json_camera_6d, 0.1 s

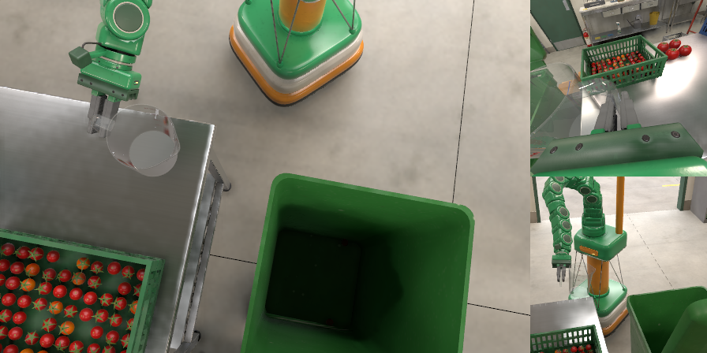R -316 -91 775, -32 90 29, -94 -34 2, 13. Camera 983, 0 -17 -98
{"arm": {"position": [-0.316, -0.091, 0.775], "rotation": [-0.118, 0.266, -0.957, -0.939, -0.343, 0.020], "gripper": 0.013}}

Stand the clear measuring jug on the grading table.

{"arm": {"position": [-0.351, -0.110, 0.811], "rotation": [-0.206, 0.263, -0.943, -0.916, -0.392, 0.090], "gripper": 0.000}}
